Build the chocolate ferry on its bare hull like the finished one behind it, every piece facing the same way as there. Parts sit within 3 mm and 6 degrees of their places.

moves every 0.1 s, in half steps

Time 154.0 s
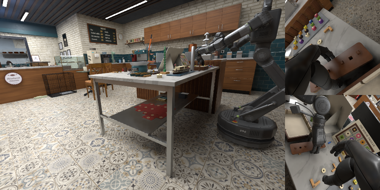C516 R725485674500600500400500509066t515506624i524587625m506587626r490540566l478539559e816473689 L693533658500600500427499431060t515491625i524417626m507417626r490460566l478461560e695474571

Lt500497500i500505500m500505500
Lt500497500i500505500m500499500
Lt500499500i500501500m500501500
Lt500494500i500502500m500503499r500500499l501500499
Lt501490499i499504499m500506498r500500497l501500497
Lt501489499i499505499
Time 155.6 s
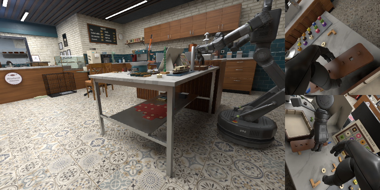C516 R724485674500600500400500509066t515506624i524587625m506587626r490540566l478539559e816473689 L693524658499600500428499430053t515489625i524421626m507421625r490459557l479460552e693473570

L468402472500478500500
L446398456500472500500r499499499l500499499
L428406442500472500500
L418416435500472500500e455464431
L416418432501470499500e458462431
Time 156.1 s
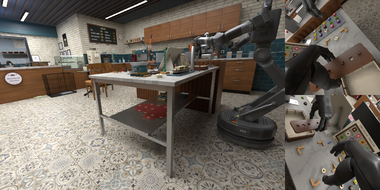C516 R724485674500600500400500509066t515506624i524587625m506587626r490540566l478539559e816473689 L677502645499600500446499416053t515489625i524421626m507421625r490458556l478459551e683466555

L414420431499470499500
L414420431499470499500
L416422432500472500500
L414422431500470500500
L416424432500470500500
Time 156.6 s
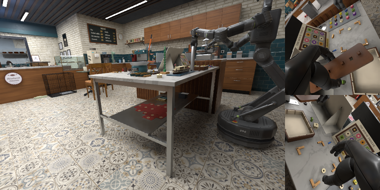C516 R724485674500600500400500509066t515506624i524587625m506587626r490540566l478539559e816473689 L656483628500600499470500405053t515489625i524421626m507421625r490458556l478459551e676457540

L414422431500470500500
L417428428499472501500
L417430422499472501500e491456455
L418440415499472501500
L420446411500470500500
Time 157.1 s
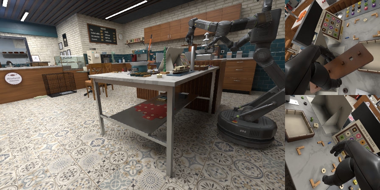C516 R724485673500600500400500509066t515506624i524587625m506587626r490540566l478539559e816473689 L635467608500600499494499400053t515489625i524421626m507421625r490458556l478459551e673447528

L419456405500470500500
L421462401500470500500
L426474395499470501500
L429480392499472501500
L432488389499472501500
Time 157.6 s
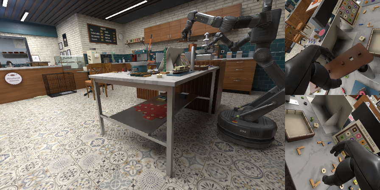C516 R724485673500600500400500509066t515506624i524587625m506587626r490540566l478539559e816473689 L616460582500600499520499402053t515489625i524421626m507421625r490458556l478459551e674442517

L433494388500470500500e508482455
L436504388500470500500
L438512389499470501500
L439534393499472501500
L443552400499472501500
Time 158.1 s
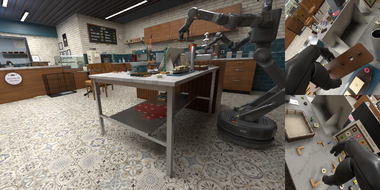C516 R724485673500600500400500509066t515506624i524587625m506587626r490540566l478539559e816473688 L600465554501600499544499410053t515489625i524421626m507421625r490458556l478459551e676439507

L452576414500470500500
L459590427499470501500
L469606442499470501500
L477614455499472501500
L485620469500472500500
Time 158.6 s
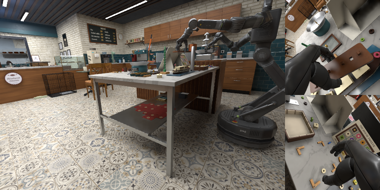C516 R724485673500600500400500509066t515506624i524587625m506587626r490540566l478539559e816473689 L591490538501600499565499424053t515489625i524421626m507421625r490458556l478459551e679447502

L491618480500472500500e513540490
L496604490499476501500e511534494
L500586494499480501500
L501558499
L503536500
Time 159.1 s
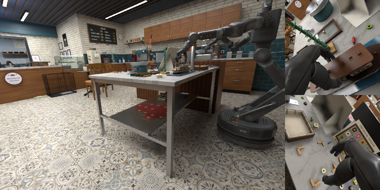C516 R724485673500600500400500509066t515506624i524587625m506587626r490540566l478539559e816473689 L590513536501600499576498436053t515489625i524421626m507421625r490458556l478459551e681456502

L503516500
hold
hold
hold
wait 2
L506492503
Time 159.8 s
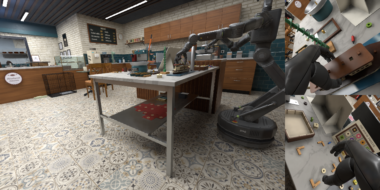C516 R724485673500600500400500509066t515506624i524587625m506587626r490540566l478539559e816473689 L590515536501600499576498435053t515489625i524421626m507421625r490458556l478459551e681457503

hold
hold
hold
hold
L503500500501498501500
L504502496506496503500t502488499i499506499m499506499r500499499l500499500
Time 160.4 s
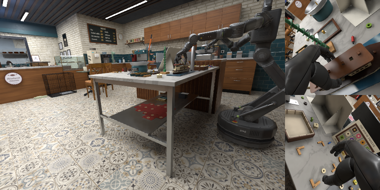C516 R724485673500600500400500509066t515506624i524587625m506587626r490540566l478539559e816473689 L590515536501600499577499436053t515489625i524421626m507421625r490458556l478459551e682457502

L506504494506496503500
L506504494
L503506500
L501506501
L503506503t499488499
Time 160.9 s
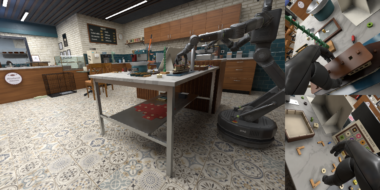C516 R724485673500600500400500509066t515506624i524587625m506587626r490540566l478539559e816473689 L590517536500600502578501437053t516489625i523421625m506421625r490457556l478458551e683458501

L503506500
L504506499
L503496500
hold
hold
